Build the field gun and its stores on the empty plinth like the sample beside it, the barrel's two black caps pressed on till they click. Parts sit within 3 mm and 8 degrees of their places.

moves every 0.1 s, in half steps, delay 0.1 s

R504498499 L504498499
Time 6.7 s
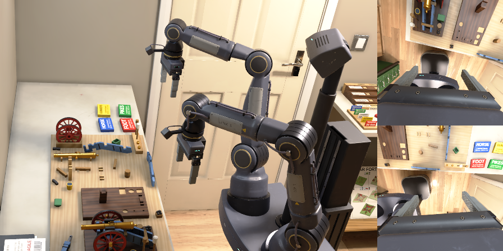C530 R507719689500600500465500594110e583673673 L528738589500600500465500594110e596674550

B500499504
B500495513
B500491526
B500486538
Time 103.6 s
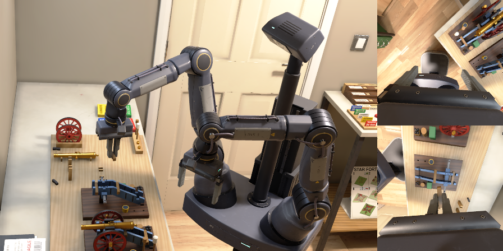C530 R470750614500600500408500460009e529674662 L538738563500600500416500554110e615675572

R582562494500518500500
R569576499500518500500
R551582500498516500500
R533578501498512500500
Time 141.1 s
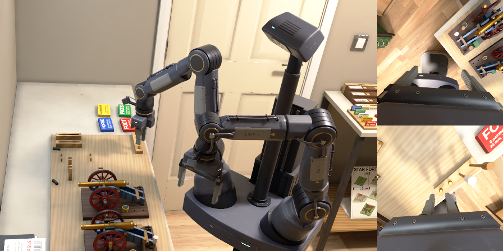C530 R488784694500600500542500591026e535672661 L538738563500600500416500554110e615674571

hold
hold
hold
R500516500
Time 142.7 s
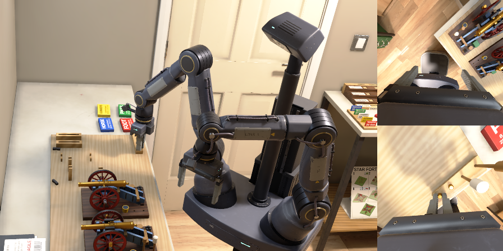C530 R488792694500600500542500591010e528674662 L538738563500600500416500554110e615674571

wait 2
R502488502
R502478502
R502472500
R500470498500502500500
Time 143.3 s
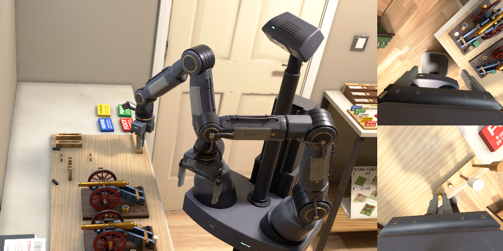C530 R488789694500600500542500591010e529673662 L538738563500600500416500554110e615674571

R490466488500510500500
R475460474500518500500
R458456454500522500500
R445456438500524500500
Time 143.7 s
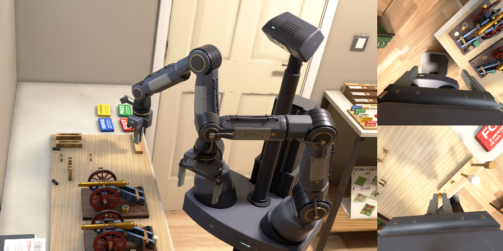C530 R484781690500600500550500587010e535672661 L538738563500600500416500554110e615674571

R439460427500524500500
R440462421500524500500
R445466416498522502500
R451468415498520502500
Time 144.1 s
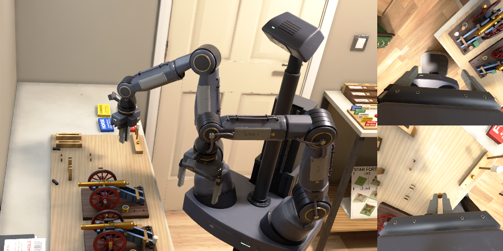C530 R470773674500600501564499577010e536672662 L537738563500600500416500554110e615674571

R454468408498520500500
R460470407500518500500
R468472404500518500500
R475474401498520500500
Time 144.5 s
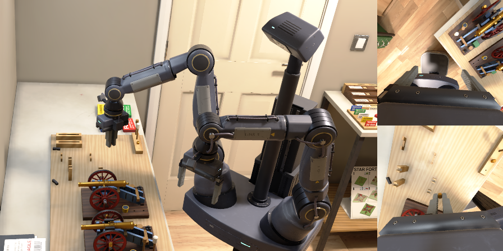C530 R461767654500600501574499567010e531673663 L537738563500600500416500554110e615674571

R483476399498520500500
R491476396500518502500
R497478399500518502500
R505480396498520500500
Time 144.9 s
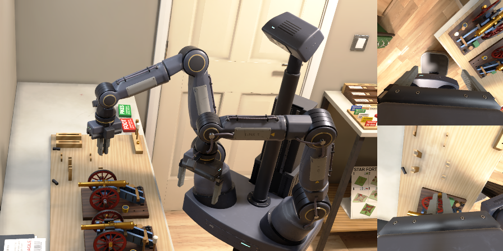C530 R457762632500600501583500556010e525675662 L538738563500600500416500554110e615674571

R514486398498520500500
R519490397500522500500
R526494398500522500500
R528500400500524500500e460516478
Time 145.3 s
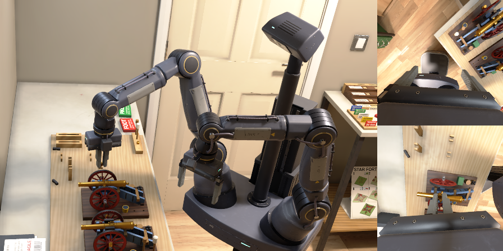C530 R460759610500600501591500542010e518677659 L538738563500600500416500554110e615674571

R535510405498528500500
R532526422498530500500
R524544449498520500500
R511556480
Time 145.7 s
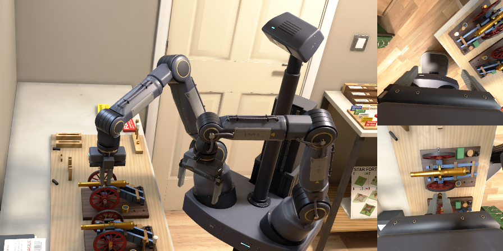C530 R467763591500600500597500524010e510680653 L538738563500600500416500554110e615674572

R504550497
R502536502
R502518502
hold
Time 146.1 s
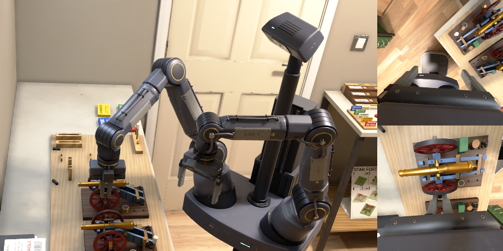C530 R467773589500600500597500522010e506682650 L537738563500600500416500554110e615674572

hold
hold
R504498499502500502500
R504500499
R504504499
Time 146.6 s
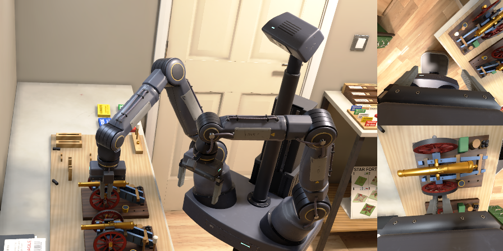C530 R467774589500600501598500522010e506682649 L538738563500600500416500554110e615674572

hold
R502504502
R502504502
R504508499
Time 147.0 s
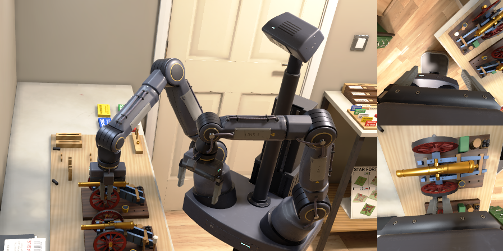C530 R467775589500600501598500522010e505682649 L538738563500600500416500554110e615674572

R504508499
R502508502
R502506502
R502504500
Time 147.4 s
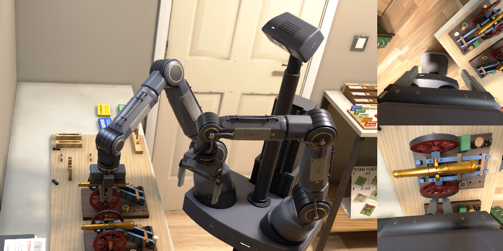C530 R467777589500600501598500522010e505683648 L538738563500600500416500554110e615674572

R502502500
hold
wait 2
R504498501500500500510
R504498501500500500508
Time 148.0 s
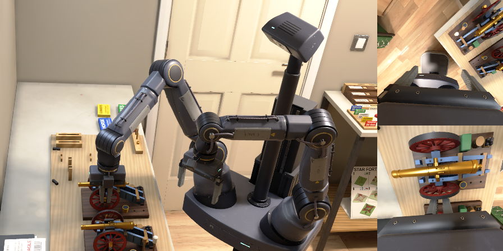C530 R467778589500600501598500522010e504683648 L538738563500600500416500554110e615674572

hold
R502498500
hold
hold
R502484502
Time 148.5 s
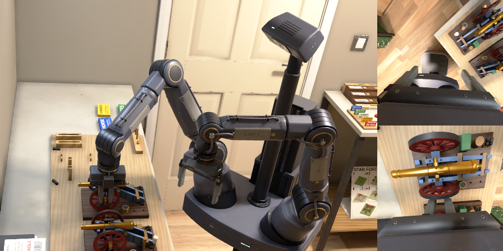C530 R467778589500600501598500522018e504683648 L538738563500600500416500554110e615674572

R502460502
R500440510498496500500
R495434531500488500500
R489446559500482500508
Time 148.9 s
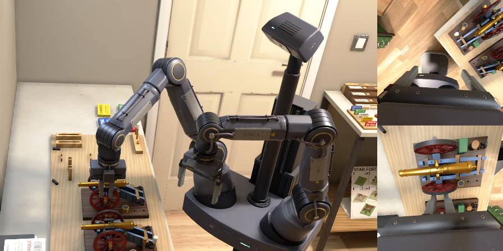C530 R467771590500600500597500523018e507681650 L538738562500600500416500554110e615674572

R484470586500480500500
R483490602500482500500
R486500608500484500500
R491502607500484500500
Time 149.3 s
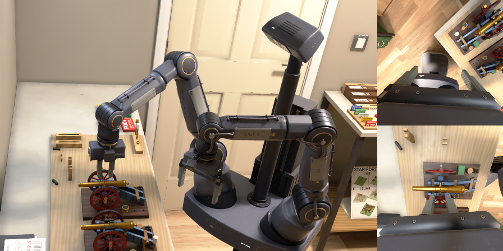C530 R463764607500600500593500536026e517677658 L538738563500600500416500554110e615674572

R496504608500486500500
R502508607502486500500
R506510607502486502500
R512512608500486500500
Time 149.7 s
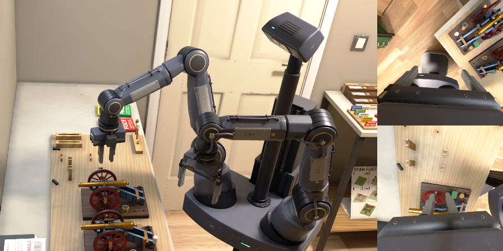C530 R461765630500600500589500546026e526674662 L538738563500600500416500554110e615674571

R515512605500488500500
R519514604502488500500
R525516603502486500500
R531518602500486500500
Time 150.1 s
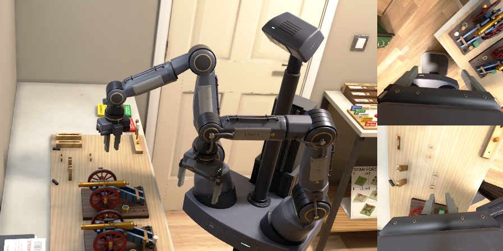C530 R464768653500600500584500554026e533673663 L537738563500600500416500554110e615675571

R535518600500488500500
R540518597500486500500
R544520594502486500500
R548524593502486502500
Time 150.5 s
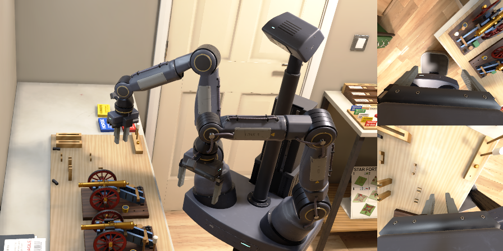C530 R471773675500600500578500563026e536672662 L538738563500600500416500554110e615675571

R549526589500484500500
R550528583500482500500
R546530571502482500500
R535528551502484500500
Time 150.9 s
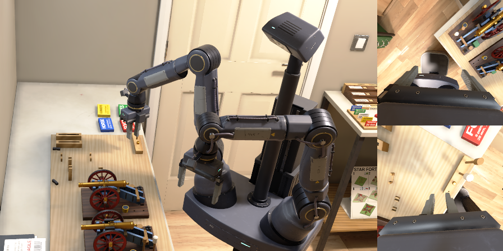C530 R481779694500600500570501571026e534672661 L538738563500600500416500554110e615674571

R524530535500488500500
R515522518500494500500
R507510507
hold
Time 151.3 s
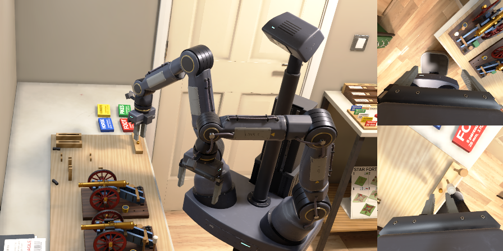C530 R486785702500600500564500577026e528674662 L537738563500600500416500554110e615674571

R502498500
hold
R502508500
R500524502
R500532502
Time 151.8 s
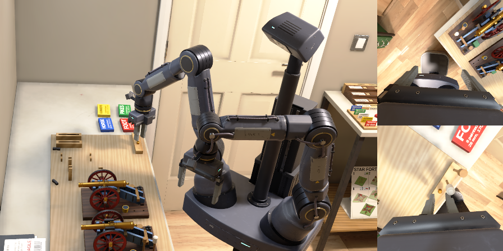C530 R486786703500600500564500577026e527674662 L538738563500600500416500554110e615674571

R502528500
R504518499
hold
hold
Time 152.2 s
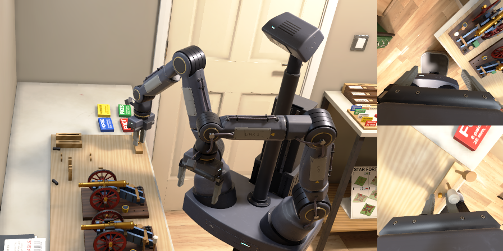C530 R486792703500600500564500577026e522676663 L538738563500600500416500554110e615674571

hold
R502498500500498500474
hold
hold
hold
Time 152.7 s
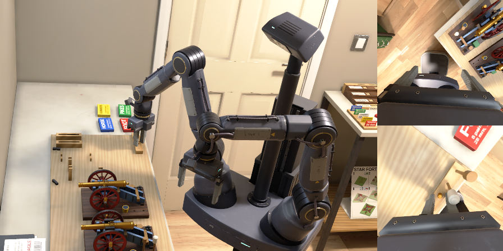C530 R486792703500600500564500577026e522676663 L538738563500600500416500554110e615674571

hold
hold
hold
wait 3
R502474502
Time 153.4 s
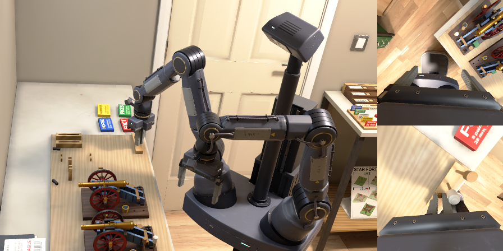C530 R486792703500600500563500577010e522676663 L538738563500600500416500554110e615674571

R502452500
R501452496500490500500
R500466490500476500500
R499476484500468500500
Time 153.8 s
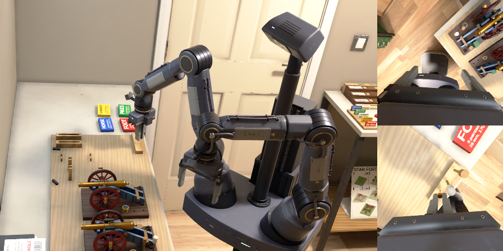C530 R486785702500600500561500579010e528674662 L538738563500600500416500554110e615674571

R501480480500464500500
R502484475500464500500
R499484470500464500500e521494492
R498484466500464500500
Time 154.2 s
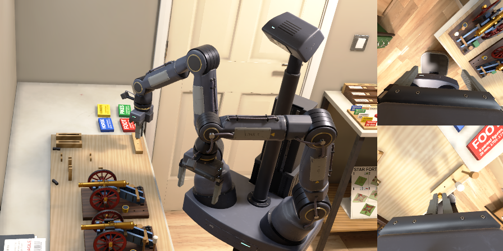C530 R485780698500600500539500592010e534672661 L538738563500600500416500554110e615674571

R498482462500462500500
R495482458498462500500
R497484456498464500500
R494484452500464500500
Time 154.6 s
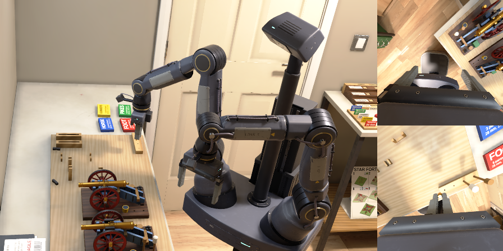C530 R484777690500600500512500599010e539671660 L538738563500600500416500554110e615674571

R494484450500462500500
R491484449500462500500
R491486447500464500500
R489486445498464500500
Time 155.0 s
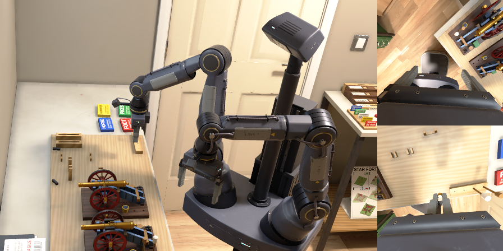C530 R482774680500600500484500599010e544671661 L538738563500600500416500554110e615674571

R489486443498464500500
R486488441500462500500
R487488443500462500500
R485488444498464502500
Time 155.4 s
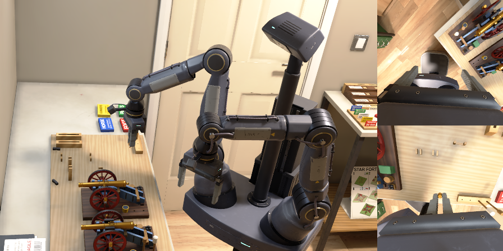C530 R479771667500600500458500591010e546671663 L538738563500600500416500554110e615674571

R483490444498464502500
R483490444500464500500
R481490446500464500500
R481492446500462500500
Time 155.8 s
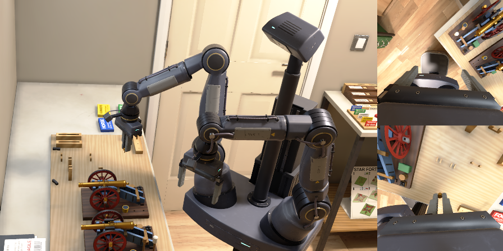C530 R476769655500600500435500576010e543672665 L538738563500600500416500554110e615674571

R481494446498462500500
R479494447498464500500
R480494451500464500500
R480496453500462500500
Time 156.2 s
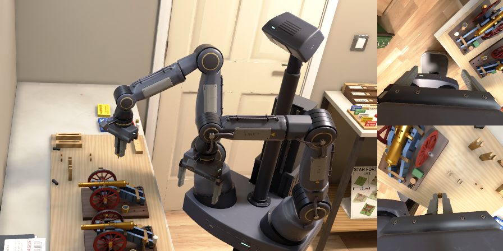C530 R471768643500600499416500555010e537672665 L538738563500600500416500554110e615674571

R481498457498464502500
R481500459498464502500
R481500461500464500500
R484500466500464500500
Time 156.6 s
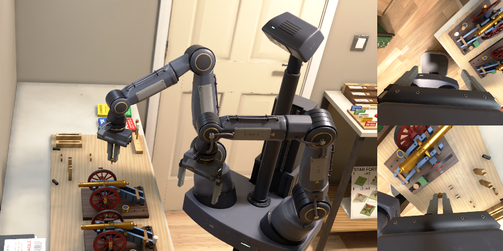C530 R466768633500600499404500529010e530674663 L538738563500600500416500554110e615674571

R485502470500464502500
R485504472500464502500
R488506474500462500500
R490506479500462500500
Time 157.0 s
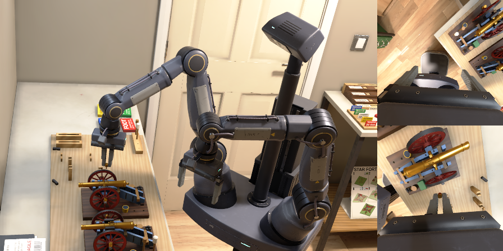C530 R462769626500600500400500503010e523675661 L538738563500600500416500554110e615674571

R493510485500466500500
R496516488498478502500
R497520492498490500500
R500514498500496500500
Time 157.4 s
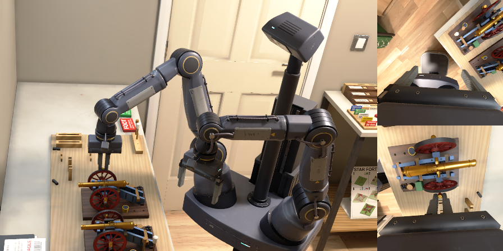C530 R460772622500600500402500479010e519676659 L538738563500600500416500554110e615674571

hold
R504498501
hold
hold
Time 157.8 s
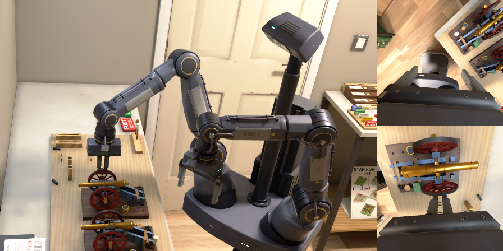C530 R460774622500600500403500477010e518677659 L538738563500600500416500554110e615674571

hold
R502500500
R502502500
R502502500
R502504502
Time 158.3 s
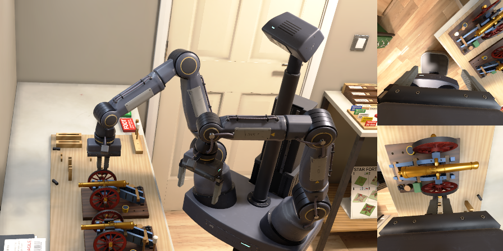C530 R459774622500600500403500477010e518677659 L538738563500600500416500554110e615674571

R502504502
R502504500
R504506499
R504508501
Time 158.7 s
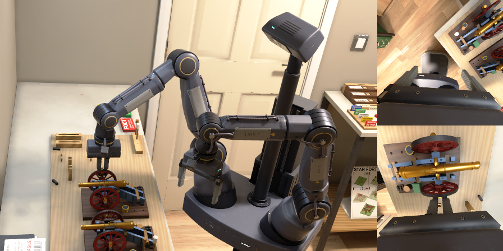C530 R459775622500600500403500477010e517677658 L538738563500600500416500554110e615674571

R502508502
R502506500
R502506500
R502508500
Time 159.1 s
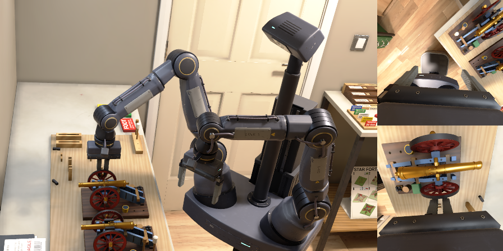C530 R459777622500600499403500477010e516677658 L538738563500600500416500554110e615674571

R502508500500500498500
hold
hold
hold
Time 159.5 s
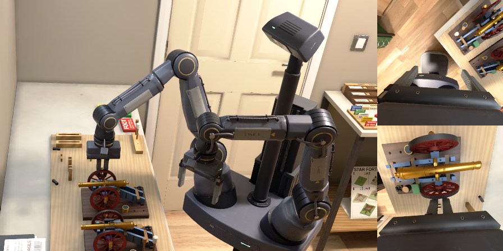C530 R459777622500600499403500477010e516677658 L538738563500600500416500554110e615674571

R504500501
R504492501
R504484501
R504480499
R504486499
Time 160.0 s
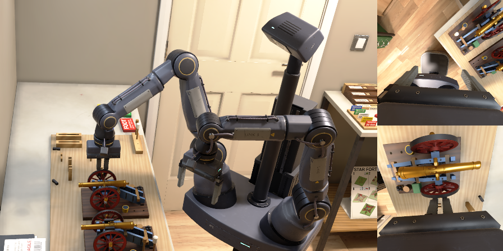C530 R459775622501600499403501477010e517677658 L537738562500600500416500554110e615675571

hold
hold
R500498502500498500500
R500498502498496502500
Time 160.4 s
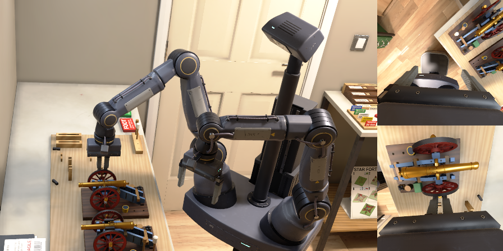C530 R460774622501600499403501477010e518677658 L538738563500600500416500554110e615674571

R500500502
R502502502500500500500
R502506500
R502506500
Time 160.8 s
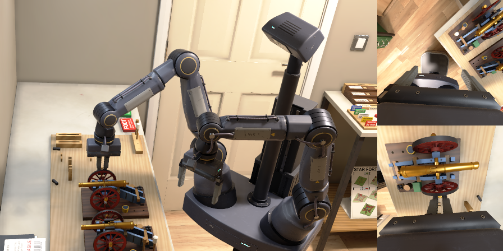C530 R459775622501600499403500475010e517677659 L538738563500600500416500554110e615674571

R504506499
R504508501
R502508502
R502506502
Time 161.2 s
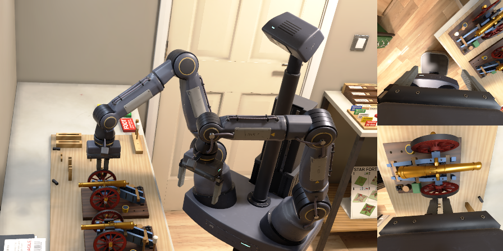C530 R459777622501600499403500475010e517677658 L538738563500600500416500554110e615674571

R502504500
R502504500
hold
hold
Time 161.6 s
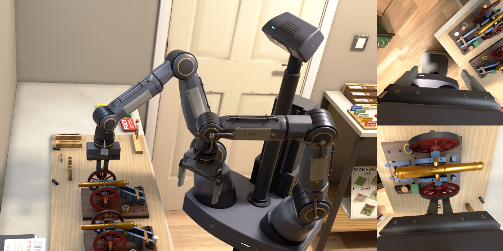C530 R459778622501600499403500475010e516678658 L538738563500600500416500554110e615674571

hold
R502498502500500500510
R502498502500500500508
hold
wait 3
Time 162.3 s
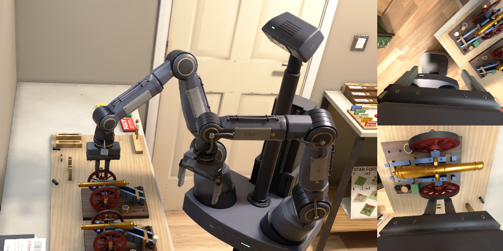C530 R459778622501600499403500476018e516678658 L538738563500600500416500554110e615674571

R504486499
R504466499
R495456505
R478460512500502502500
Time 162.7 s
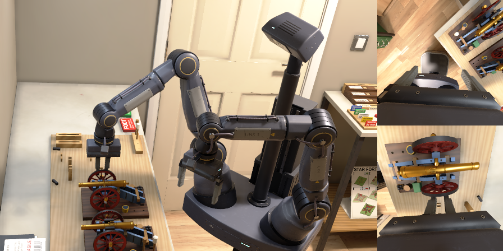C530 R459773622501600499403500475018e517677658 L538738563500600500416500554110e615674571

R451470524500506500525
R429484538500506500500
R419498550500504500500
R416504559500504500500e447528497
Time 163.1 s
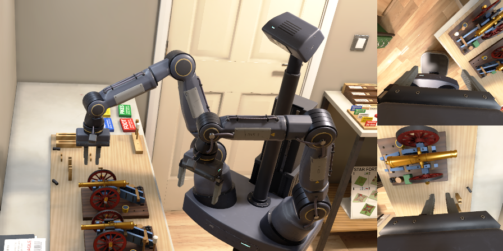C530 R447769628500600499402500479034e514678658 L537738562500600500416500554110e615674571

R417510564500506502500e443534501
R422514570
R427516573500504502500
R434520576
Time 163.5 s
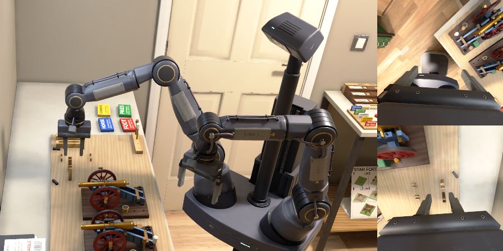C530 R429771642500600499402500482043e503685657 L537738563500600500416500554110e615675572

R440524581502504502500
R449526584
R454528587500504502500
R458532588500506500500
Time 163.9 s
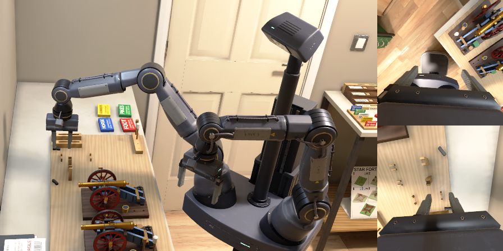C530 R416777659500600500401500484043e492694659 L538738563500600500416500554110e615674571

R467532581500506500500
R475534571500504502500
R485534553500504502500
R493532532
